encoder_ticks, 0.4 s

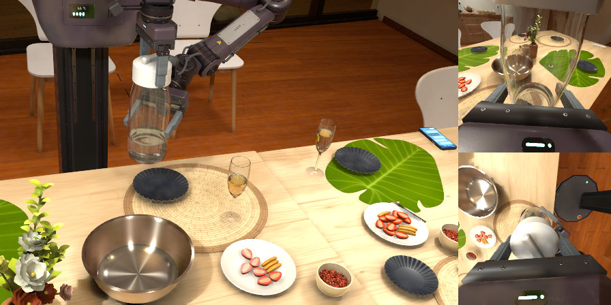R joints 143 -8 -127 81 -53 58 85, 477 64 331, 0 -1 -100, -100 -10 0, 84. L joints 82 67 -118 132 15 -25 -110, 481 61 193, 71 -62 -34, -66 -75 0, 94. Torso joints 656. Camera 1493 -249 813, -75 39 -54, 39 91 13
3674,1956,608,2971,1441,2708,3020,84,2981,2809,700,3550,2222,1767,794,94,656

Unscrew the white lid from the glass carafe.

3724,1944,542,3009,1603,2733,2550,70,2983,2811,702,3552,2219,1769,797,80,656
